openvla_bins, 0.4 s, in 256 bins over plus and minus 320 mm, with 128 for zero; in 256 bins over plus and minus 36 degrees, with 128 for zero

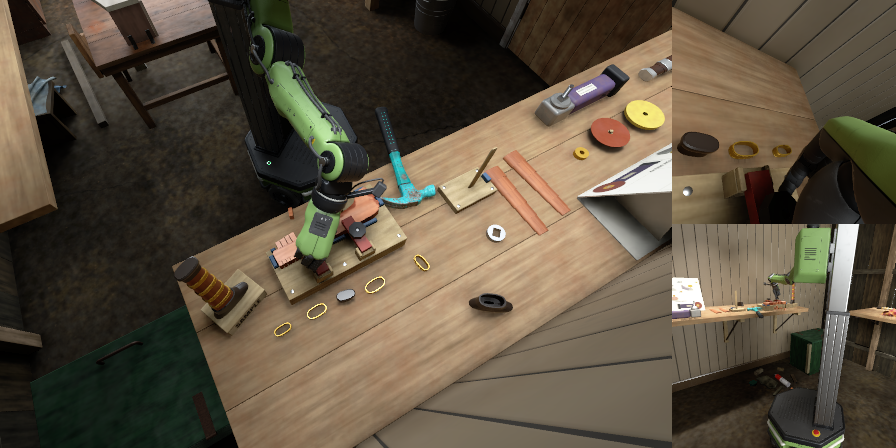R -45 61 754, -22 36 91, -27 87 -41, 21, tips 15 22 125, 16 70 126, 7 44 74, -10 40 66. Base. Camera 1623, -1 -43 -90

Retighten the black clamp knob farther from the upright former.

128 128 128 128 127 128 9 129 138 124 129 118 124 128 128 127 128 128 127 128 128 128
